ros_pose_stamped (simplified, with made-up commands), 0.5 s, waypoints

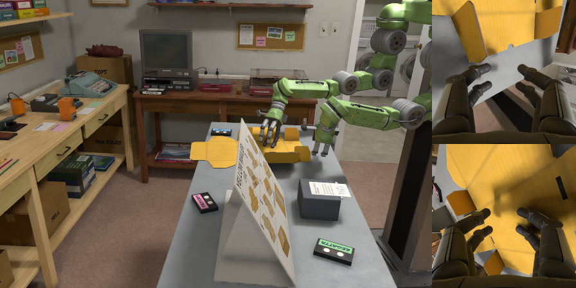R 649 32 913, 34 50 -80, -43 -67 -61, 45, tips 18 -30 146, 18 30 147, -18 30 147, -18 -30 146. L 460 130 938, -8 -60 -79, -22 -76 60, 45, tips 18 31 146, 18 -30 147, -18 -31 147, -18 31 146. Base. Camera 961 1432 1522, -6 -91 -40, -100 6 1
right_pose: {position: {x: 0.6489, y: 0.0322, z: 0.9132}, orientation: {x: -0.909, y: 0.269, z: -0.095, w: 0.305}}
right_gripper: {position: 0.0449}
right_thumb: {thumb_x: 0.0184, thumb_y: -0.0304, thumb_z: 0.1465}
right_index: {index_x: 0.0184, index_y: 0.0305, index_z: 0.1465}
right_middle: {middle_x: -0.0184, middle_y: 0.0301, middle_z: 0.1465}
right_ring: {ring_x: -0.0184, ring_y: -0.0300, ring_z: 0.1462}
left_pose: {position: {x: 0.4600, y: 0.1297, z: 0.9382}, orientation: {x: 0.939, y: -0.120, z: -0.004, w: 0.321}}
left_gripper: {position: 0.0452}
left_thumb: {thumb_x: 0.0184, thumb_y: 0.0307, thumb_z: 0.1463}
left_index: {index_x: 0.0184, index_y: -0.0305, index_z: 0.1470}
left_middle: {middle_x: -0.0184, middle_y: -0.0306, middle_z: 0.1467}
left_ring: {ring_x: -0.0184, ring_y: 0.0306, ring_z: 0.1462}
base: {forward: 0.0000, left: 0.0000, turn_left: 0.000}

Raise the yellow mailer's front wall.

right_pose: {position: {x: 0.6458, y: 0.0295, z: 0.8938}, orientation: {x: -0.909, y: 0.270, z: -0.092, w: 0.303}}
right_gripper: {position: 0.0676}
right_thumb: {thumb_x: 0.0184, thumb_y: -0.0301, thumb_z: 0.1462}
right_index: {index_x: 0.0184, index_y: 0.0532, index_z: 0.1475}
right_middle: {middle_x: -0.0184, middle_y: 0.0580, middle_z: 0.1475}
right_ring: {ring_x: -0.0184, ring_y: -0.0293, ring_z: 0.1464}
left_pose: {position: {x: 0.4787, y: 0.1282, z: 0.9386}, orientation: {x: 0.940, y: -0.115, z: -0.003, w: 0.320}}
left_gripper: {position: 0.0459}
left_thumb: {thumb_x: 0.0184, thumb_y: 0.0309, thumb_z: 0.1460}
left_index: {index_x: 0.0184, index_y: -0.0311, index_z: 0.1470}
left_middle: {middle_x: -0.0184, middle_y: -0.0305, middle_z: 0.1468}
left_ring: {ring_x: -0.0184, ring_y: 0.0309, ring_z: 0.1463}
base: {forward: 0.0000, left: -0.0002, turn_left: 0.000}
